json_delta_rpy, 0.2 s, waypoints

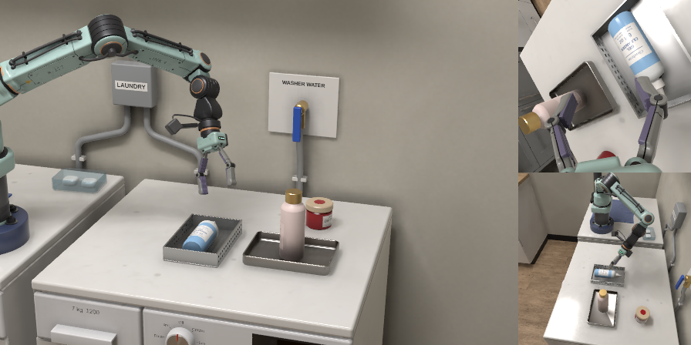R 118 -451 127, -47 -28 -84, 29 85 -45, 65. Camera -1394 -932 750, 91 24 -35, 26 -97 2

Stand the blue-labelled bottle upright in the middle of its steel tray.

{"arm": {"position": {"x": 0.1, "y": 14.1, "z": -12.0}, "rotation": {"roll": 9.7, "pitch": 4.2, "yaw": 7.9}}}
